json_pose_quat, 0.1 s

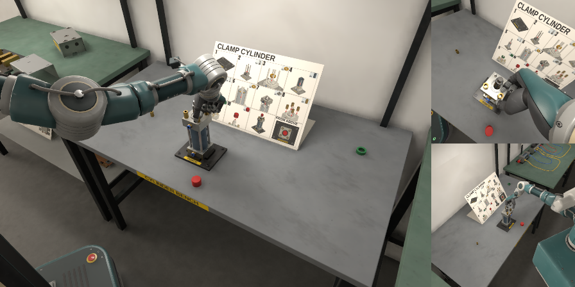R 660 -93 192, -36 12 -93, 75 63 -21, 8, tips 15 30 124, 15 64 125, 7 43 74, -10 41 66, -21 39 59. Base. Camera 382 -809 771, 31 67 -67, 89 -46 -6
{"arm": {"position": [0.660, -0.093, 0.192], "rotation": [0.192, -0.429, -0.882, 0.025], "gripper": 0.008, "thumb": [0.015, 0.030, 0.124], "index": [0.015, 0.064, 0.125], "middle": [0.007, 0.043, 0.074], "ring": [-0.010, 0.041, 0.066], "little": [-0.021, 0.039, 0.059]}, "base": [0.000, 0.000, 0.000]}

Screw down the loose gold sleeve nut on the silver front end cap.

{"arm": {"rotation": [0.190, -0.447, -0.874, 0.023], "gripper": 0.002, "thumb": [0.015, 0.034, 0.124], "index": [0.015, 0.060, 0.125], "ring": [-0.010, 0.041, 0.065]}}
